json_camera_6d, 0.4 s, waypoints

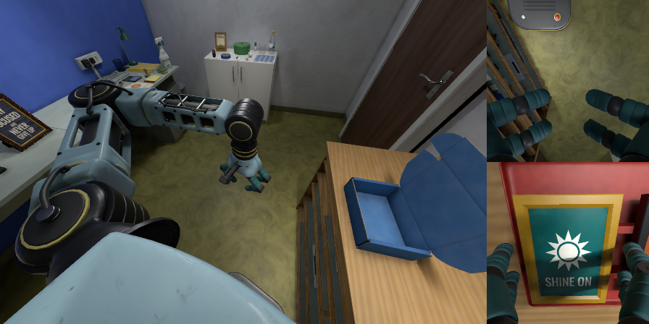R 628 721 105, 0 65 76, 32 -72 61, 112, tips 19 -68 130, 19 69 130, -19 69 130, -19 -68 130. L 3 62 489, 0 65 76, -83 -43 36, 32, tips 19 24 109, 19 -24 109, -19 -24 109, -19 24 109. Base. Camera 1423, 0 -65 -76
{"right": {"position": [0.628, 0.721, 0.105], "rotation": [-0.949, -0.239, 0.206, 0.315, -0.723, 0.614], "gripper": 0.112, "thumb": [0.019, -0.068, 0.130], "index": [0.019, 0.069, 0.130], "middle": [-0.019, 0.069, 0.130], "ring": [-0.019, -0.068, 0.130]}, "left": {"position": [0.003, 0.062, 0.489], "rotation": [-0.563, 0.628, -0.537, -0.826, -0.429, 0.364], "gripper": 0.032, "thumb": [0.019, 0.024, 0.109], "index": [0.019, -0.024, 0.109], "middle": [-0.019, -0.024, 0.109], "ring": [-0.019, 0.024, 0.109]}, "base": [0.000, 0.000, 0.000]}

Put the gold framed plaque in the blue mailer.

{"right": {"position": [0.629, 0.729, 0.116], "rotation": [-0.947, -0.244, 0.208, 0.320, -0.720, 0.615], "gripper": 0.108, "thumb": [0.019, -0.061, 0.131], "index": [0.019, 0.063, 0.131], "middle": [-0.019, 0.063, 0.131], "ring": [-0.019, -0.063, 0.131]}, "left": {"position": [0.003, 0.062, 0.489], "rotation": [-0.563, 0.628, -0.537, -0.827, -0.428, 0.365], "gripper": 0.032, "thumb": [0.019, 0.024, 0.109], "index": [0.019, -0.025, 0.109], "middle": [-0.019, -0.024, 0.109], "ring": [-0.019, 0.024, 0.110]}, "base": [0.000, 0.000, 0.000]}
